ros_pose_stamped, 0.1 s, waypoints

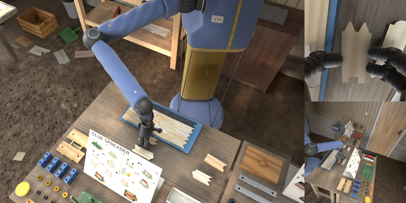R 693 -434 51, 0 0 -100, 96 -30 0, 38, tips 0 -32 159, 15 29 160, -15 29 160. Base. Camera 1330 -368 1326, -58 -3 -81, -4 100 -1
pose: {position: {x: 0.6930, y: -0.4337, z: 0.0508}, orientation: {x: -0.805, y: -0.593, z: -0.001, w: 0.001}}
gripper: {position: 0.0380}
thumb: {thumb_x: 0.0000, thumb_y: -0.0316, thumb_z: 0.1589}
index: {index_x: 0.0152, index_y: 0.0290, index_z: 0.1599}
middle: {middle_x: -0.0152, middle_y: 0.0289, middle_z: 0.1601}
base: {forward: 0.0000, left: 0.0000, turn_left: 0.000}

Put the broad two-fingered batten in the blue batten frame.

pose: {position: {x: 0.6623, y: -0.3861, z: 0.0667}, orientation: {x: -0.595, y: -0.804, z: 0.001, w: 0.002}}
gripper: {position: 0.0233}
thumb: {thumb_x: 0.0000, thumb_y: -0.0251, thumb_z: 0.1561}
index: {index_x: 0.0152, index_y: 0.0241, index_z: 0.1582}
middle: {middle_x: -0.0152, middle_y: 0.0235, middle_z: 0.1582}
